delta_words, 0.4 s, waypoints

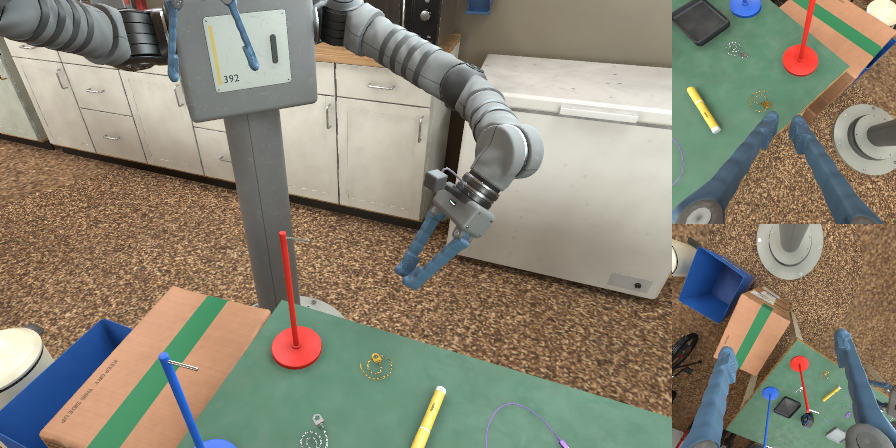R -221 231 792, 0 100 0, 93 0 36, 124. L 108 511 553, -58 77 -24, -28 9 96, 15. Camera 646, -2 59 81, 100 3 0

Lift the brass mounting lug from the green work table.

R right 0 tipaway 0 L left 13 down 70 near 40 tipaway 2 ccw 5 tipleft 4
